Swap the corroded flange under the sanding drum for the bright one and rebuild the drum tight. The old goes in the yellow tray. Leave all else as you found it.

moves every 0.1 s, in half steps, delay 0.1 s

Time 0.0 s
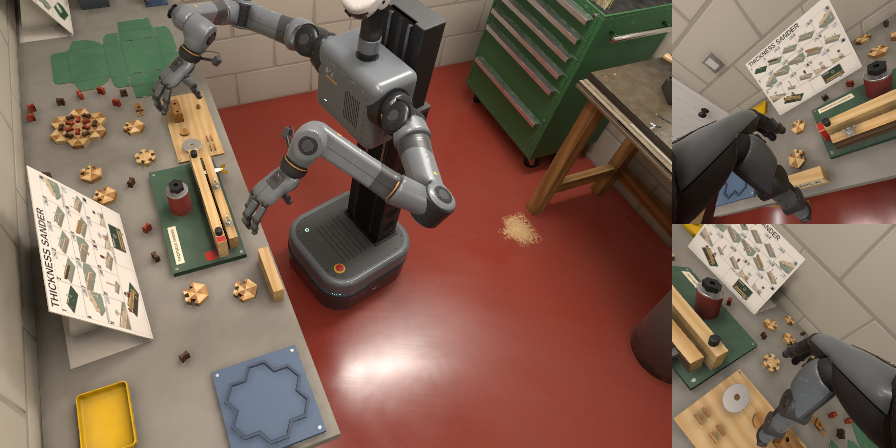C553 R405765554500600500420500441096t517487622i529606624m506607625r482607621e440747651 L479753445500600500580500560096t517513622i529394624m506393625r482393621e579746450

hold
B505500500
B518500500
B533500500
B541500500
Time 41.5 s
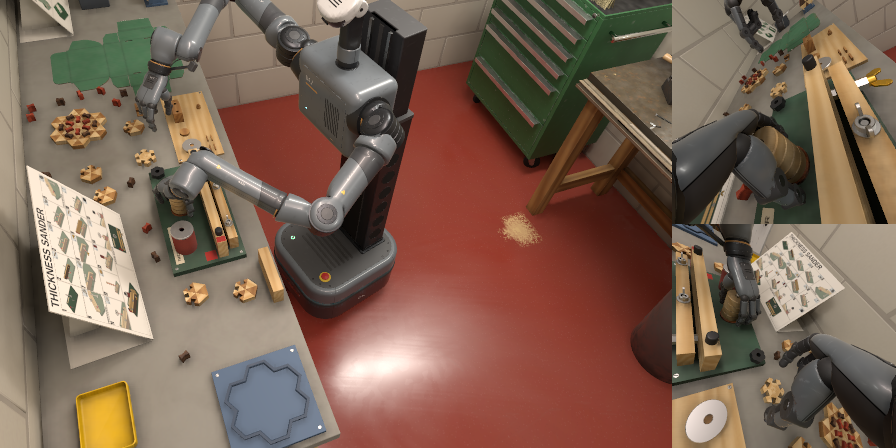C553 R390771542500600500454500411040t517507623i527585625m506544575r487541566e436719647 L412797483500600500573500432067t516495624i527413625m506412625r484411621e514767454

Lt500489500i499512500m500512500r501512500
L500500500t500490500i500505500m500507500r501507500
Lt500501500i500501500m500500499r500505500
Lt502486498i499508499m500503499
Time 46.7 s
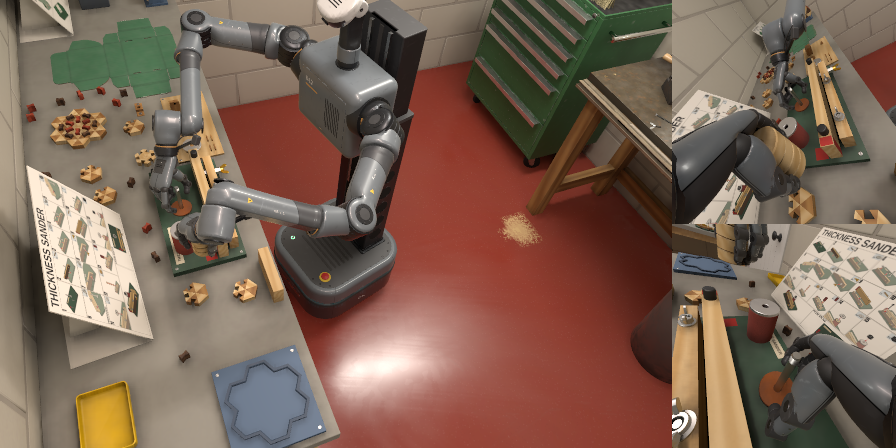C553 R411797485529595490458503409038t517509615i527583616m506544575r487540566e414733601 L440769430500600500572500431045t516484623i526422625m506423625r485430621e531752442

R502510501
R502510501
R502512501
R500512500
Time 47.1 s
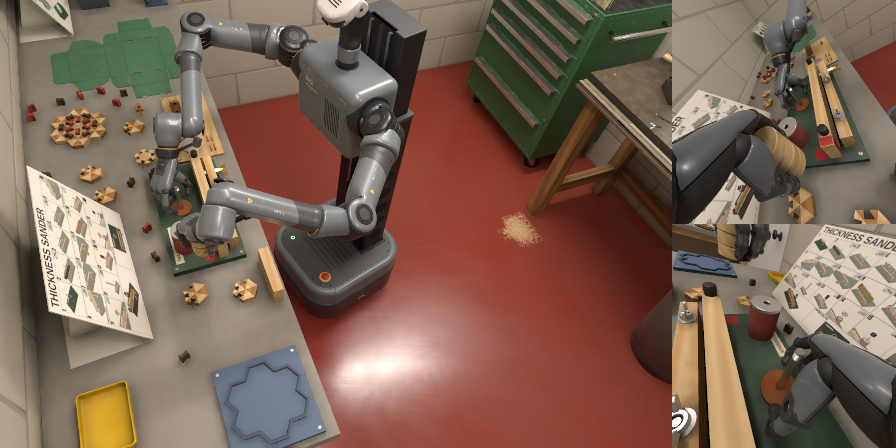C553 R412799484529595490459503409038t517509615i527583616m506544575r487540566e413734600 L440769430500600500572500431045t516484623i526422625m506423625r485430621e531752442

R499512502
R499510502
R500510500
R500510500
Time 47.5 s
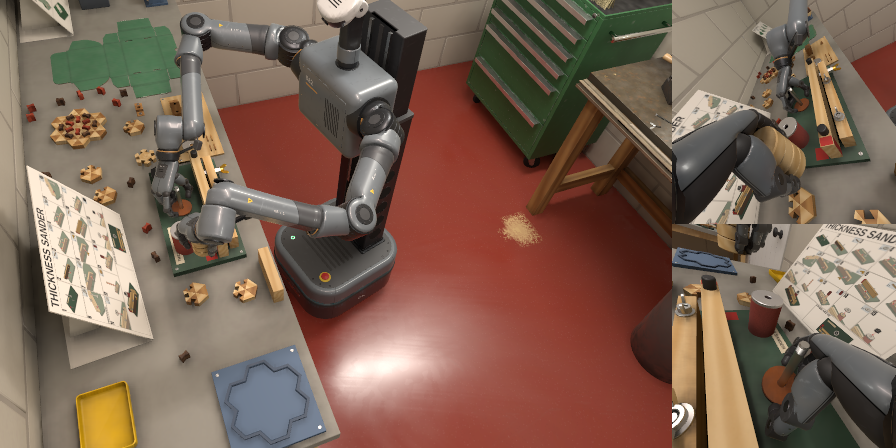C553 R412801485529595490459503409038t517509615i527583616m506544575r487540566e413735600 L440769430500600500572500431045t516484623i526422625m506423625r485430621e531752442

R500510500
R502512501 Lt506465490
R502500501
hold
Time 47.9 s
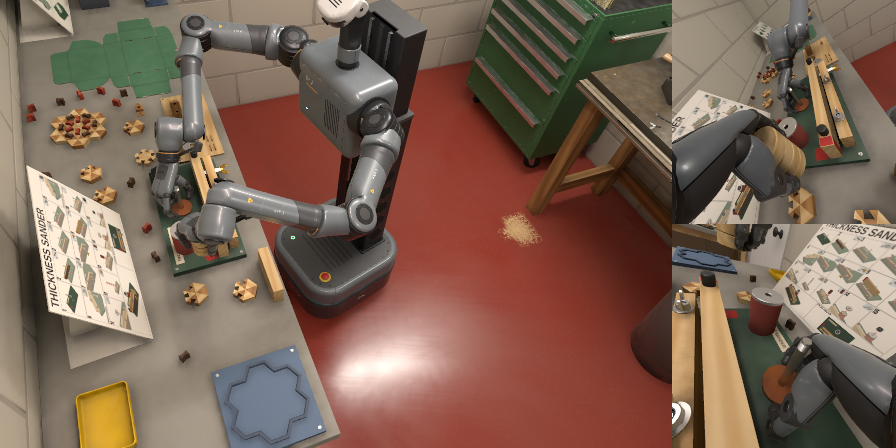C553 R412802485529595490459503409038t517509615i527584616m506544575r487540566e413736600 L440769430500600500572500431045t517484623i526422625m506423625r485430621e531752442

R500500500
Ri500499500
hold
Rt499500500
Lt504464489
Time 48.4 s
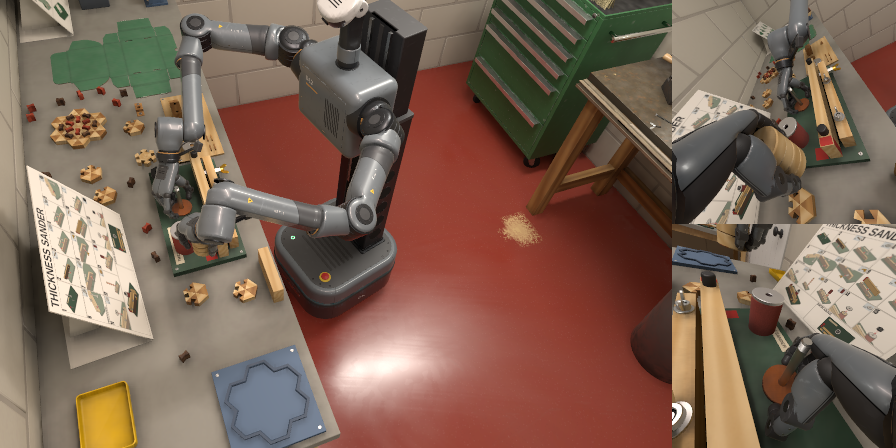C553 R412802484529595490458503409038t517509615i527584616m506544575r487540566e413736600 L440769430500600500572500431045t517484623i526422625m506423625r485430621e531752442

hold
hold
R499502502
Ri500498500
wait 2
Rt500504495i500499500
R499502502t500505494
Rt500505494
Rt500504497i500499500
Rt500500501
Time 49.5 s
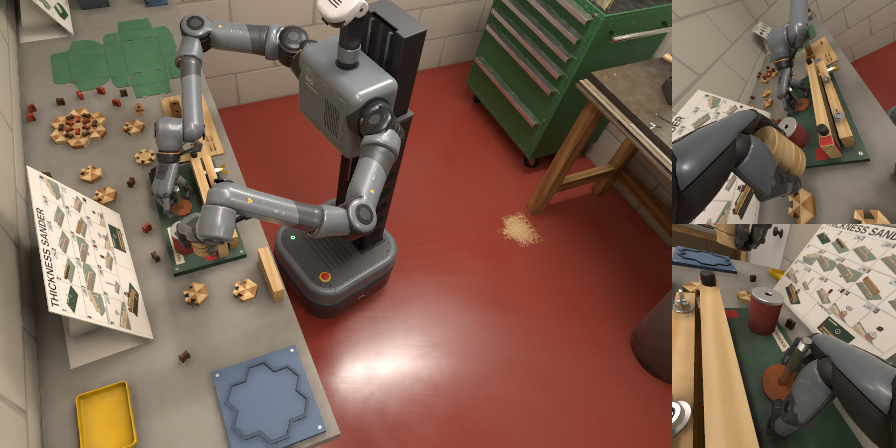C553 R411803485529595490459503409032t517515608i527584616m506544575r487540566e413736600 L440769430500600500572500431045t517484623i526422625m506423625r485430621e531752442

R499502502t500503501i499493499m500500499r500500499
Rt500504500m500500498r500500498
Rt500503499i499494499m500500497r500500498
hold
Rt501504499i500494499r500500499
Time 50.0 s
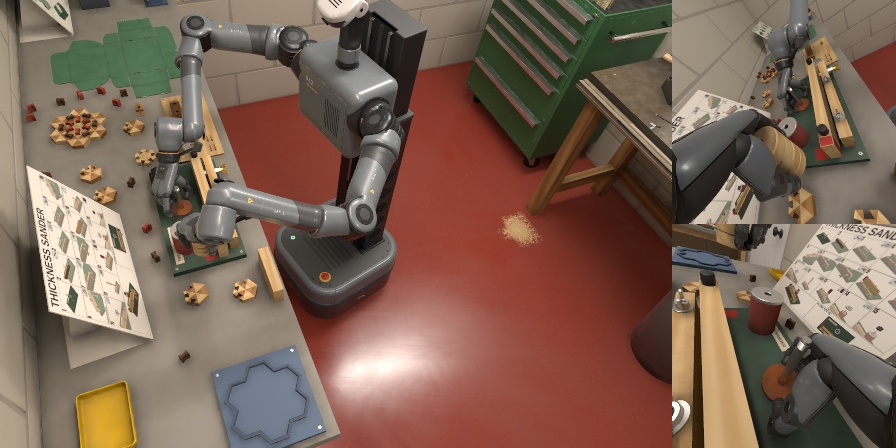C553 R411803485529595490459503409032t517515609i527583616m506544572r487540564e413736600 L440769430500600500572500431045t517484623i526422625m506423625r485430621e531752442

Rt501505499i500493499m500500499r500500499
Rt501506499i500492499r500500499 Lt503464489i498525494m500514496
R502500501
R502496501t501507499i499490499m500500499r500500499
R500488500
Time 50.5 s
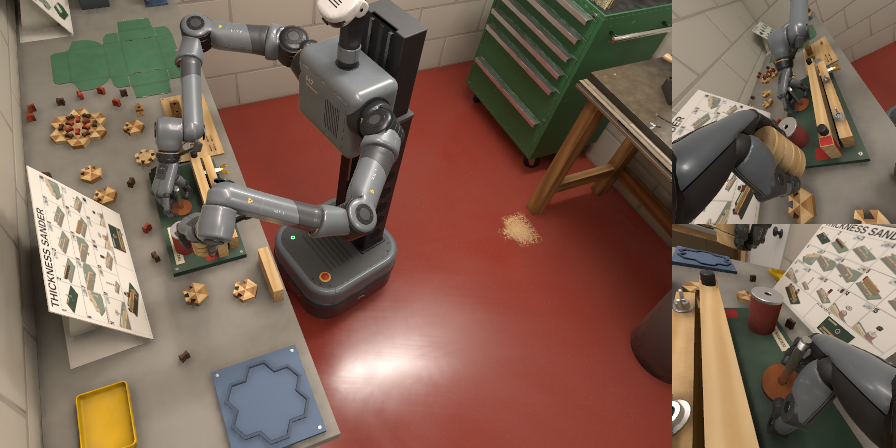C553 R411803485529595490458503409031t517515609i527583616m506544571r487540563e413736600 L440769430500600500572500431045t516484623i526423625m506423625r485430621e531752442

R500478500t501508499i499489499m500500499r500501499
R500464500i499490498m500500499
R502436501t501508498i499489497r500500499
R502412501t501509498i499489497m500500499r500500499
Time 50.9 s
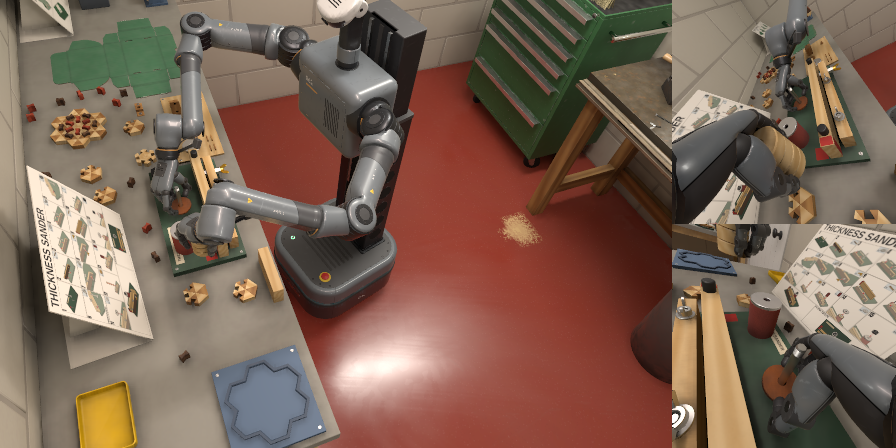C553 R411797485529595490458503409029t517517609i527580616m506544570r487541562e414733601 L440770429500600500572500431044t515484623i526423625m506423625r485430621e531752442

R502402501i499488497e507456504
R501410505t502510498i499487496m500500499
R491438527502494501500i499486496r500500499
R479472557502488501500t501507497i500494495m500500499 Lt505465490i498524494
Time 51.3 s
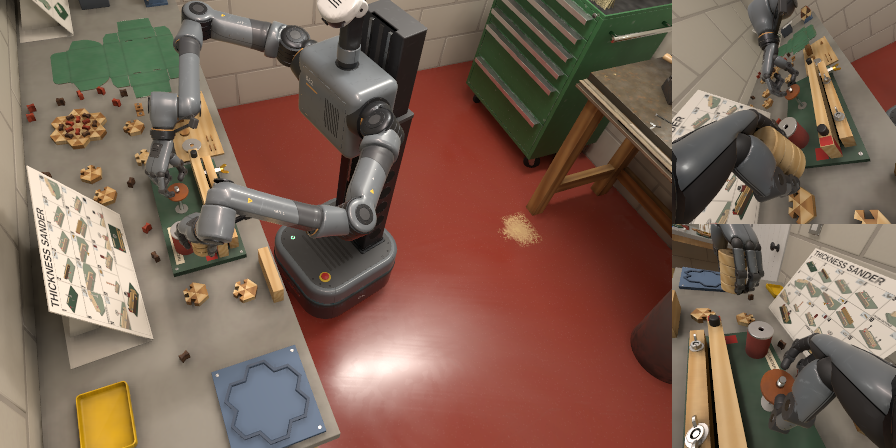C553 R411777486529595490459503409015t518525608i526569613m506544569r487541561e415725605 L440770429500600500572500431044t515484623i526423625m506423625r485430621e531752442

R469506577500484500500t499493500i500506496m500500506r500499505
R479516557500488500500t499491501i501508498
Rr500500505
R501500498501498498500r500500502
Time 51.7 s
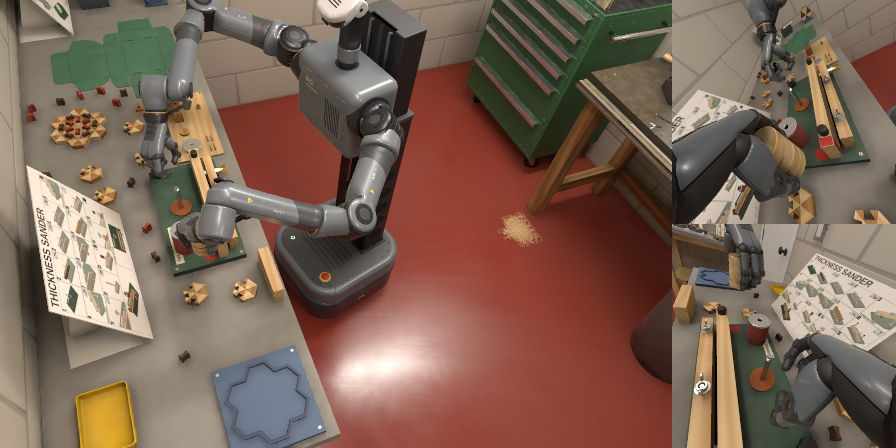C553 R406778498529595493467503406021t517520607i526573609m506544574r487540565e416726614 L439769430500600500572500431045t516484623i526423625m506423625r485430621e531752442

hold
R500500500
hold
R501502498t500496500i500504500
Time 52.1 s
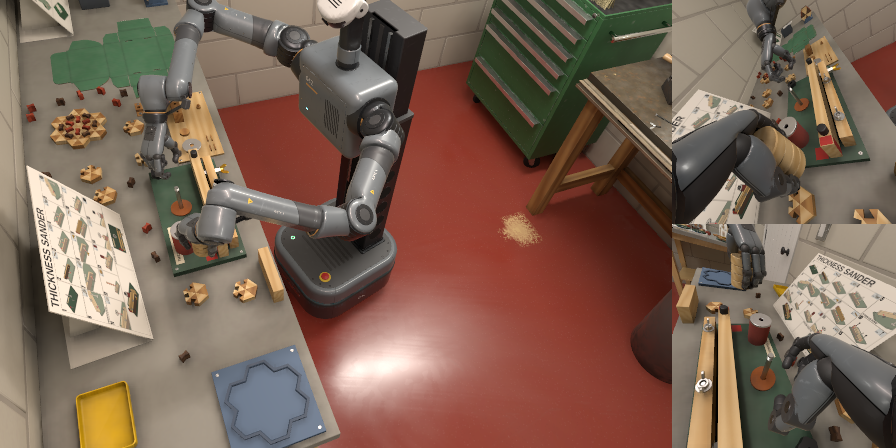C553 R406778498530595493468504405024t517519608i526574609m506544575r487540567e416726613 L440770430500600500572500431045t516484623i526423625m506423625r485430621e531752442

R504510489500502500500t500491507i501509507
R510520475500506500500
R517536459500510500500
R519550451500512500500t500498502
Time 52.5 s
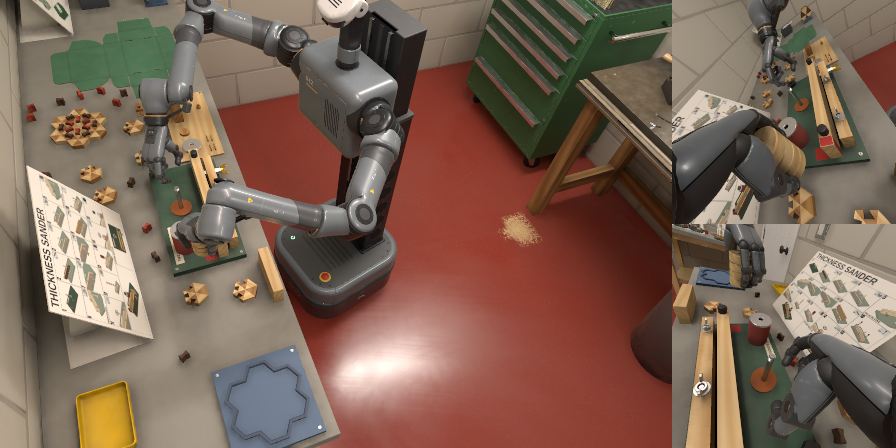C553 R408781494530595492465504406036t517510614i527583616m506544575r487540567e415728609 L440769430500600500572500431045t516484623i526423625m506423625r485430621e531752442

R517560454497510501500 Lt506464490
R514560464497508501500
R506546482
R502530497
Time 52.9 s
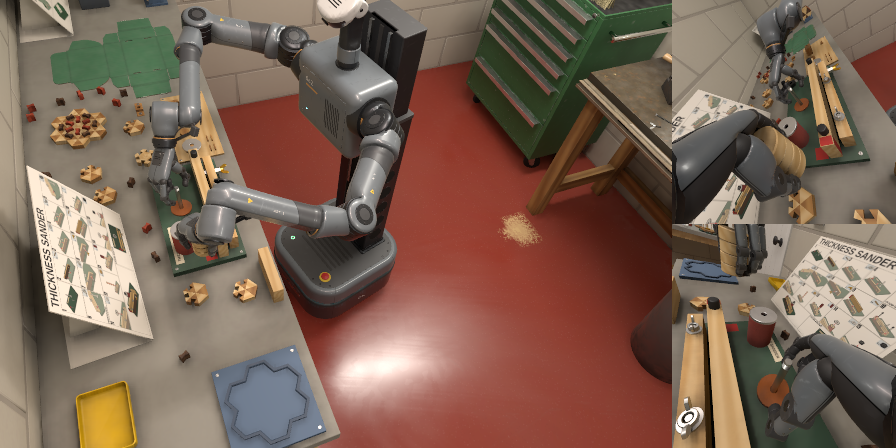C553 R411793485529595490459503409038t517509615i527583616m506544575r487540567e414733602 L440770429500600500572500431045t517484624i526423625m506423625r485430621e531752442

R501516503
hold
R500500500
hold
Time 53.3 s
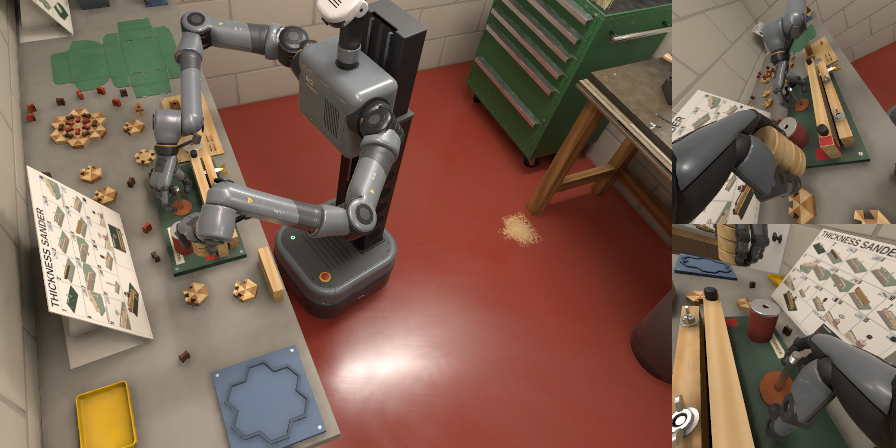C553 R411796485529595490459503409038t517509615i527583616m506544575r487540567e413735602 L440770430500600500572500431045t517484624i526423625m506423625r485430621e531752442

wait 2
R500502500
R502506497e500496496
R502510497503500499500
R501510498
R500512500500500500500
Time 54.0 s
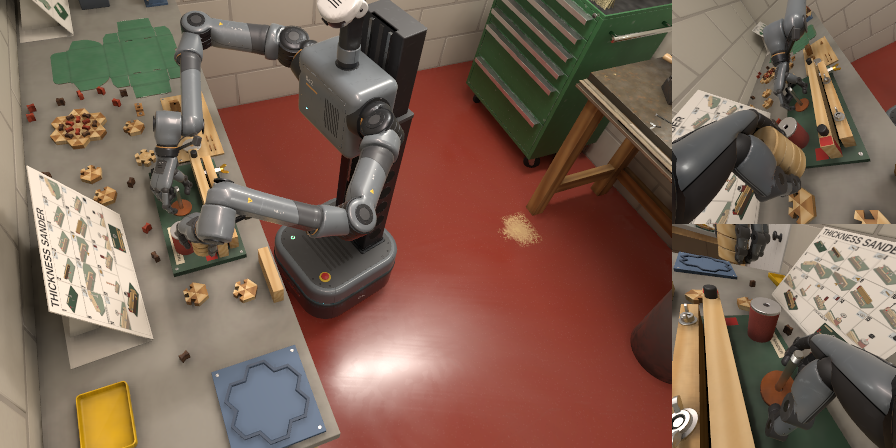C553 R412798484529595491459504409038t517509615i527583616m506544575r487540567e413734600 L440770430500600500572500431045t517484624i526423625m506423625r485430621e531753442

R500512500
R500510500
R500510500
R500510500
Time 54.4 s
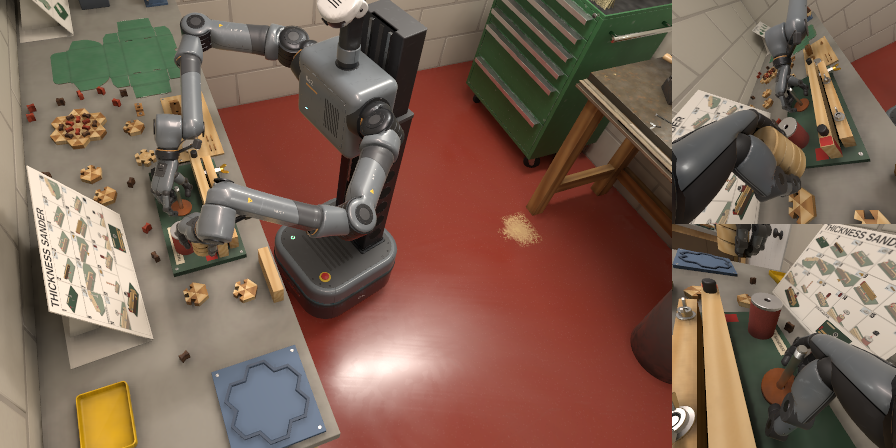C553 R412800484529595490459504409038t517509615i527583616m506544575r487540567e413736600 L440769430500600500572500431045t517484624i526423625m506423625r485430621e531753442

R500512500
R499512502
R499510502
R500500500 Lt504464489
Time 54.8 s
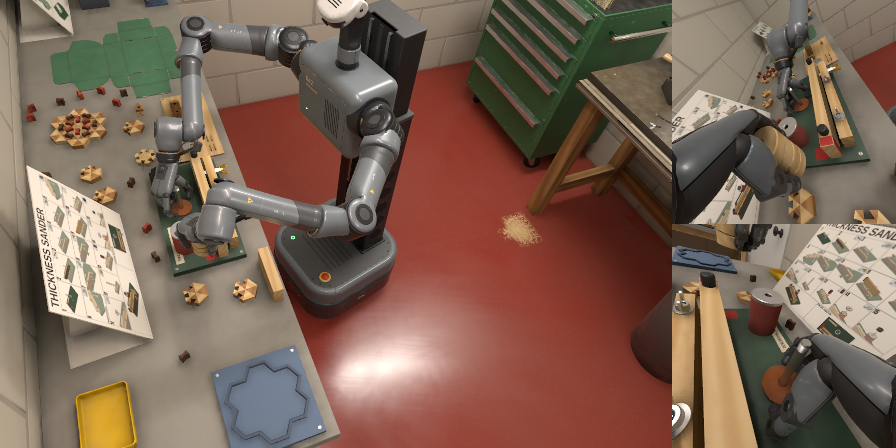C553 R411802484529595490459503409038t517509615i527583616m506544575r487540567e413737600 L440769430500600500572500431045t517484624i526423625m506423625r485430621e531753442

hold
hold
R502500501
hold
hold
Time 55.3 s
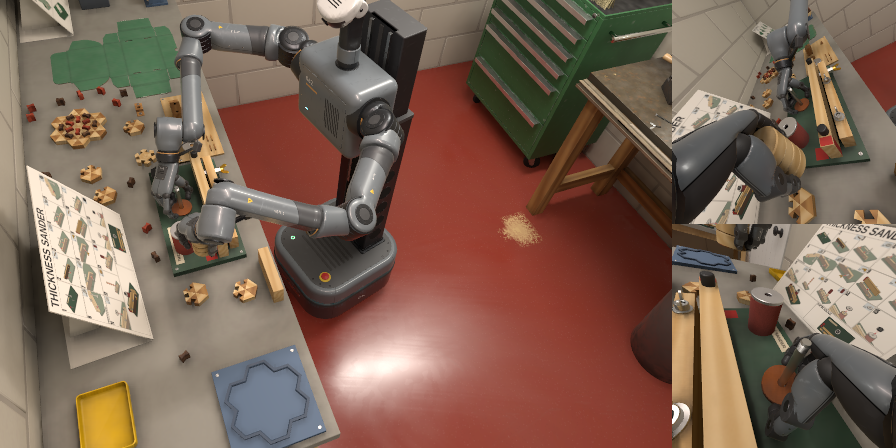C553 R411802484529595490459504409038t517509615i527584616m506544575r487540567e413737600 L440769430500600500572500431045t517484623i526423625m506423625r485430621e531753442

Lt504463489i498525494
hold
hold
hold
R502502501t500505493
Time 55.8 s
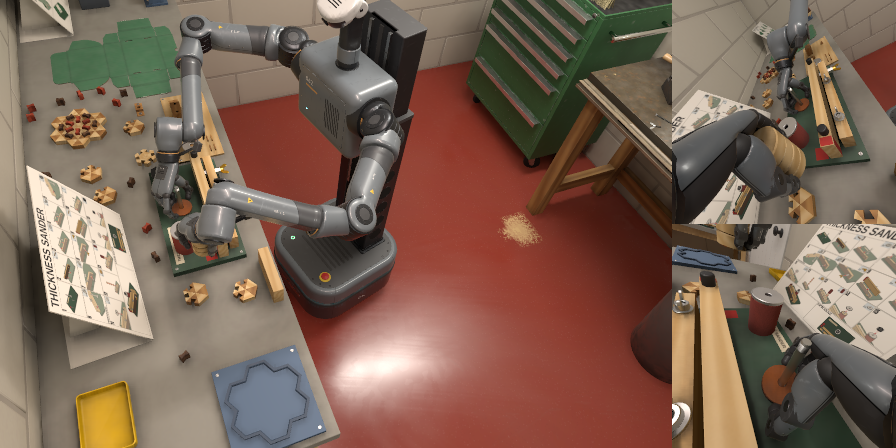C553 R411802484529595490459504409038t517509615i527584616m506544575r487540567e413737600 L440769430500600500572500431045t516484623i526423625m506423625r485430621e531753442

hold
Rt500504494
Rt500504498
Rt500505501i499492499m500500499r500500499
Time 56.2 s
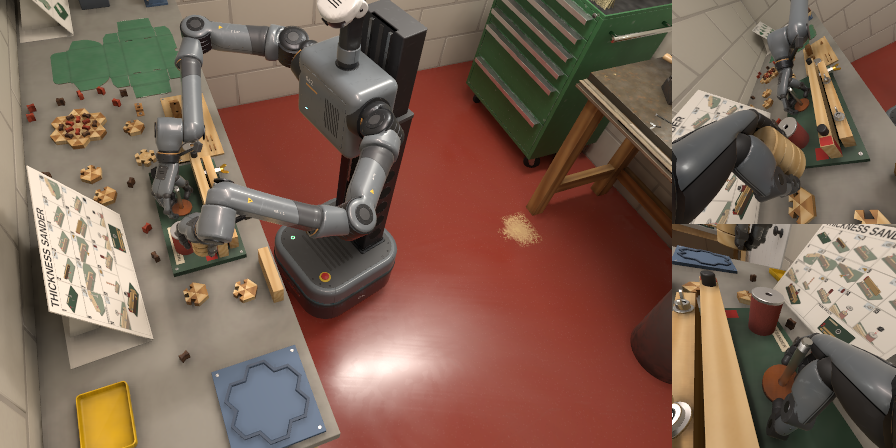C553 R412803484529595490459504409033t517515608i527584616m506544575r487540567e413737600 L440769430500600500572500431045t516484623i526423625m506423625r485430621e531753442

R500502500t501515499i498480496m500500497r500500497
Rt502524495i497469490
Rt503527492i498470489m500500497r500500497
Ri498472490m500500497r500500497
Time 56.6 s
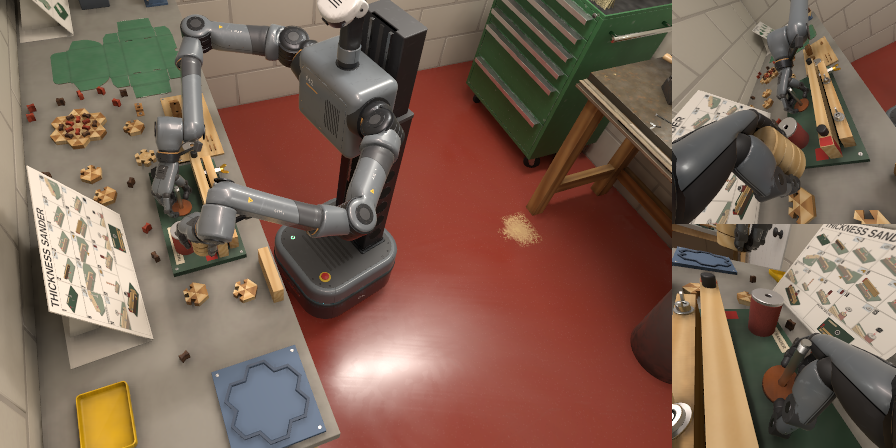C553 R412802484529595490459503409029t514516610i527579615m506544571r487540564e413737600 L440769430500600500572500431045t516484623i526423625m506423625r485430621e531753442

Rm500500497r500500497
Rm500500497r500500497
Rm500500497r500500497
R499506502
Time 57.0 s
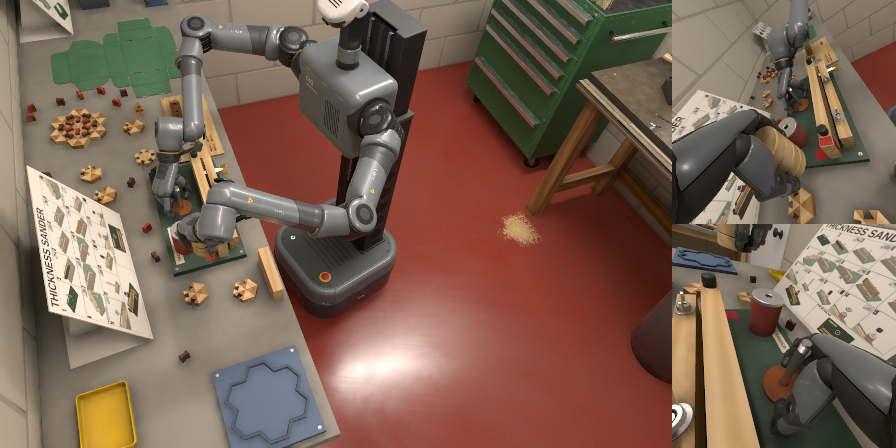C553 R412802484529595490459503409029t514516610i527579615m506544568r487540560e413737600 L440769430500600500572500431045t516484623i526423625m506423625r485430621e531753442

R499500502t507526492m500500497r500501498
R499492502
R499476502
R500458500m500501498r500501499
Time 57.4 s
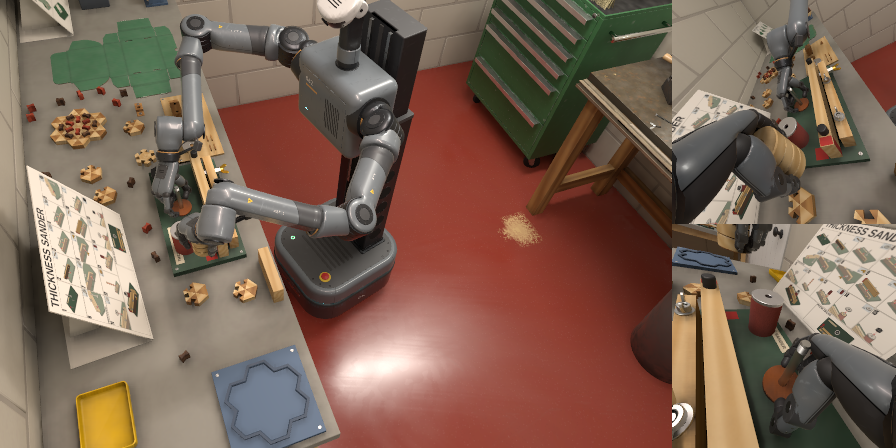C553 R412800484530595490459504409029t515517610i527580616m506544565r487541558e413736601 L440770429500600500572500431045t516484623i526423625m506423625r485430621e531753442

R500440500
R502426501
R502422501
R503424499500500500500e505466503
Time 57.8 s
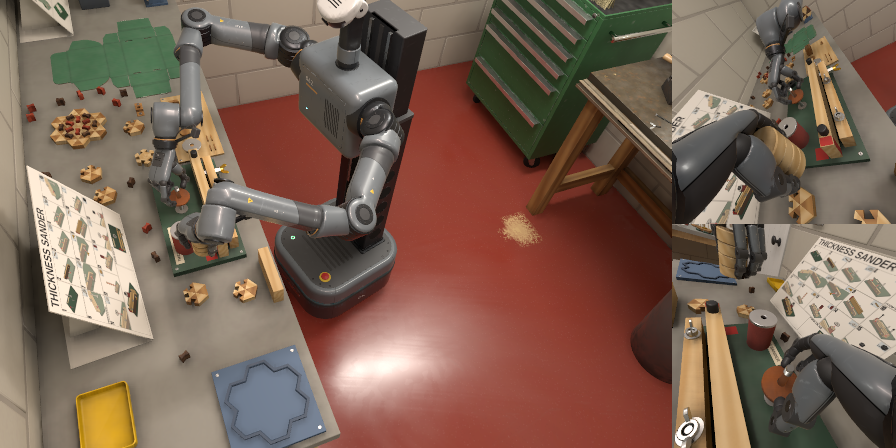C553 R411785485529595490458503409028t516517610i527580616m506545563r487542557e414730602 L440769430500600500572500431045t516484623i526423625m506423625r485430621e531753442

R503434499e506466501
R501442503
R495462520500496500500 Lt506463489
R486480540500492500500
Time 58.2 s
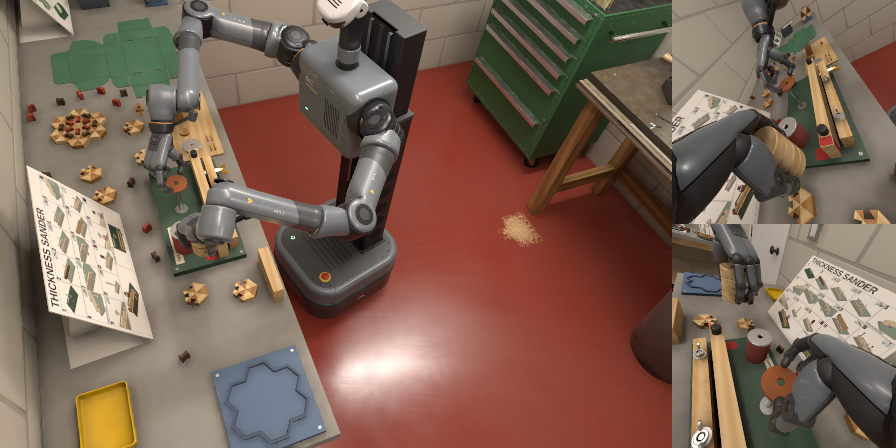C553 R411773486529595490459503409029t516517610i527580616m506545563r487542557e415725604 L440770429500600500572500431045t516484623i526423625m506423625r485430621e531753442

R475500564500486500500
R468516579500484500500
R474542573500486500500
R482566552500490500500
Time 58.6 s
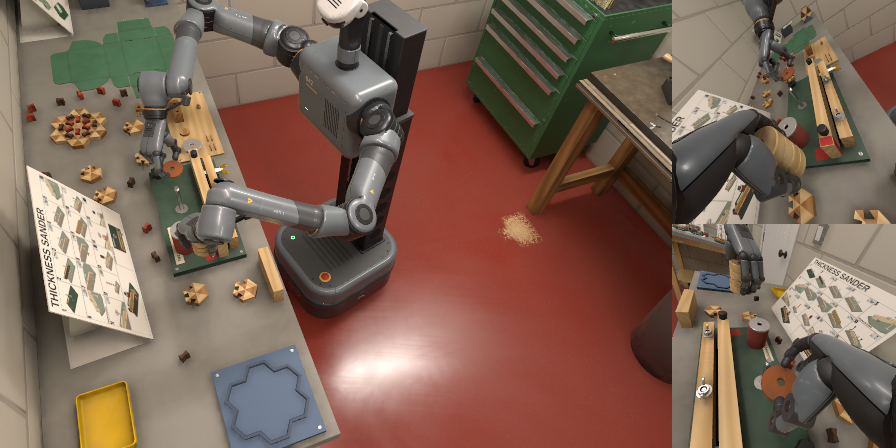C553 R405777501530595493469502405029t516517610i527580617m506545563r487542557e417727616 L440769430500600500572500431045t517484623i526423625m506423625r485430621e531753442

R489588526501494498500e499524513
R495598509e495526497
R500588500
R502570501
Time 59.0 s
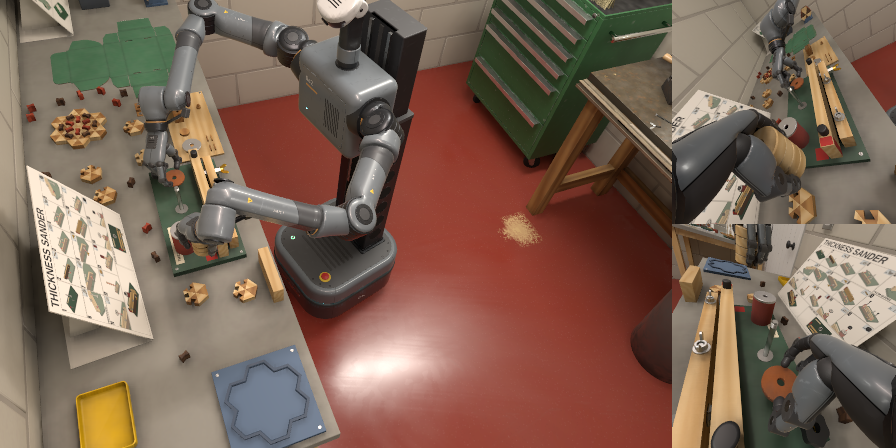C553 R404797504531595494472503404029t516517610i527580617m506545563r487542557e416733617 L440770429500600500572500431045t517484623i526423625m506423625r485430621e531753442

R502544501
R500528500
R500514500502500501500
hold
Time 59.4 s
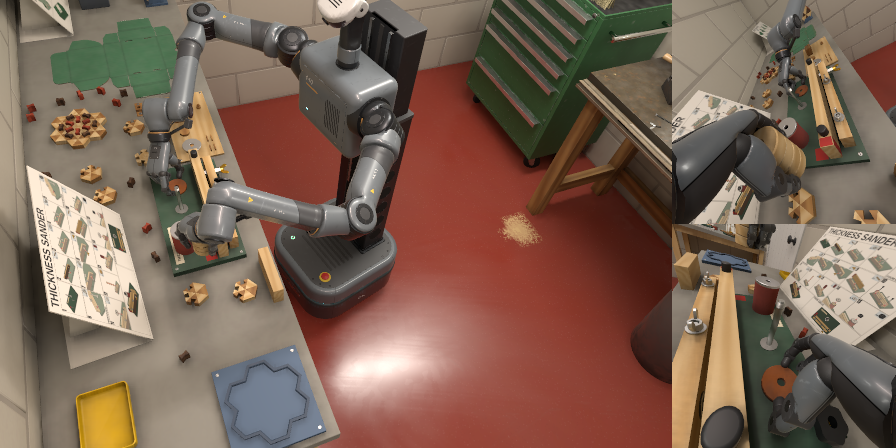C553 R404802504530595493471502404029t516517610i527580616m506545563r487542557e415736616 L440769430500600500572500431045t517484623i526423625m506423625r485430621e531753442

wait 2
Rt504520494i498477493r500501499
R501510503t501507499i499492499r500501500
R501508503t500500501i500500501r500499500
R499502502t500499502i500501502r500499501
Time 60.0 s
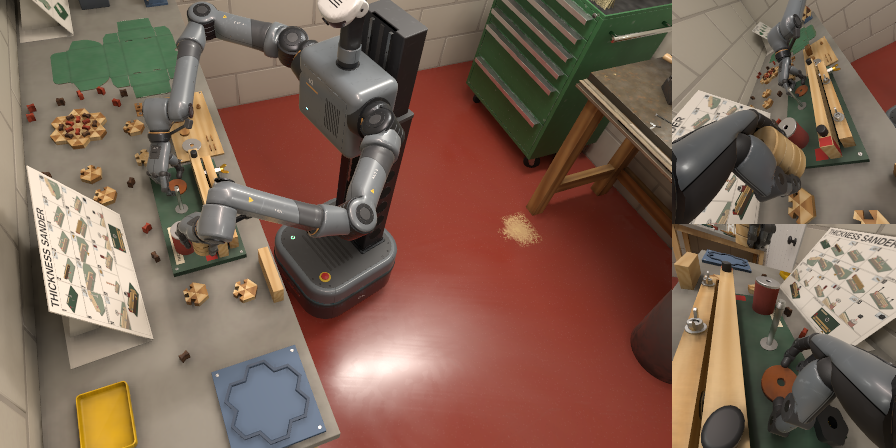C553 R404802504530595493472502404029t516517610i527580616m506545563r486543557e415736616 L440769430500600500572500431045t517484623i526423625m506423625r485430621e531753442

R501486503t500498504i500502504
R502466501t500498503
R500434500t500497503i500502501m500499502r500500502
R500408500t500495503i500501498m500499506r500499505
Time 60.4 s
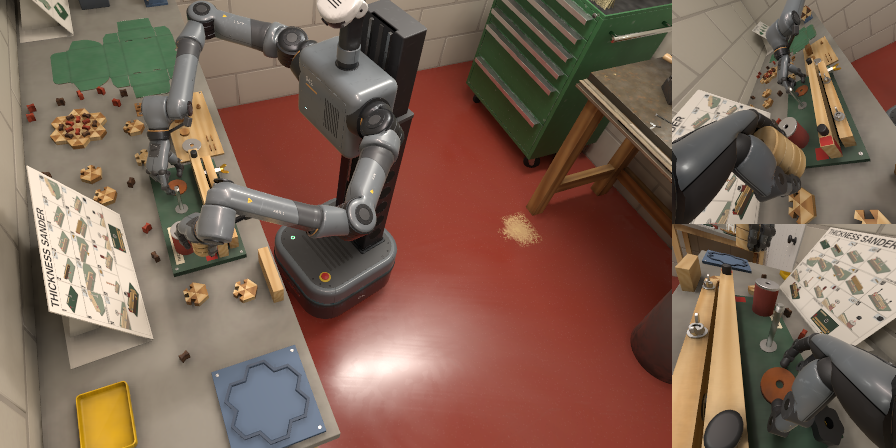C553 R404797504530595494471504404032t516515614i527582620m506545563r487542558e416733617 L440770430500600500572500431045t517484623i526423625m506423625r485430621e531753442

R501394505t500495502i500502498m500498507r500498506e510456510
R502394517500502500500m500499507r500499505
R506424554500506500500t501498500m500500506r500500504
R509462593500512500500t501498500r500500503
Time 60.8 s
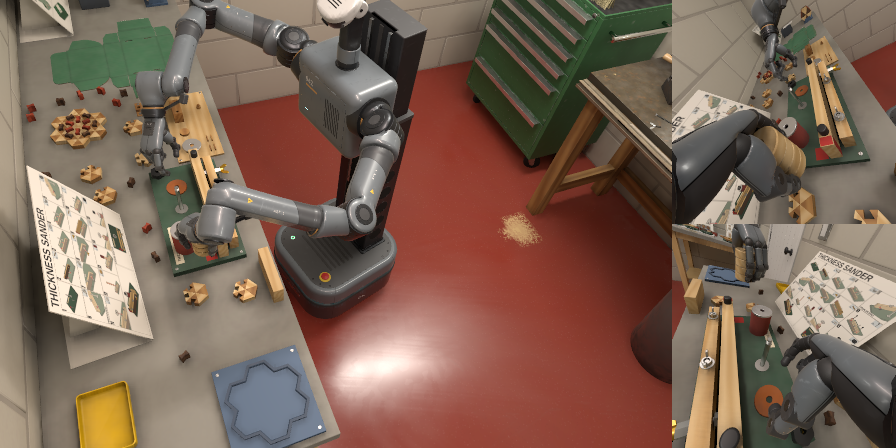C553 R404775507530595494470503405037t516510616i527584618m506543571r487540564e419725623 L440770429500600500572500431045t517484623i526423625m506423625r485430621e531753442

R507484615501514498500
R509496621501514498500
R510502619501514498500
R509508612503514499500
